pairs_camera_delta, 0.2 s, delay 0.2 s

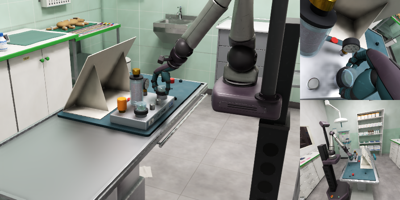R 51 -46 1566, 0 93 37, -66 -27 70, 50, tips 16 13 124, 24 77 125, 7 78 125, -10 43 56, -22 41 51. Base. Camera 635, 0 -93 -37

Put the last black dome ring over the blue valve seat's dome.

position x=+1 y=+5 z=+2 rotation rx=-0.1 ry=+0.0 rz=+0.1 grip=-15 thumb thumb_x=+0 thumb_y=+13 thumb_z=-1 index index_x=-1 index_y=-6 index_z=-1 middle middle_x=+0 middle_y=-4 middle_z=-1 ring ring_x=+0 ring_y=+0 ring_z=+0 little little_x=+1 little_y=+0 little_z=+0 | base forward=+0 left=+0 turn_left=+0.0
